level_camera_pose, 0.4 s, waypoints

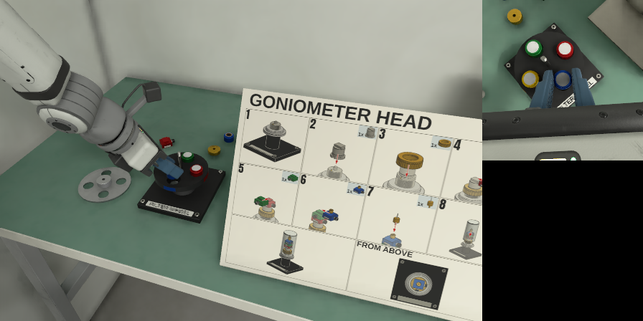R -130 431 507, 48 81 34, 58 0 -81, 24. Base. Camera 527, 0 63 77, 100 0 0
R467608377548581534558500419024 B500500500

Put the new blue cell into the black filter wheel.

R467610377548581534558500419000
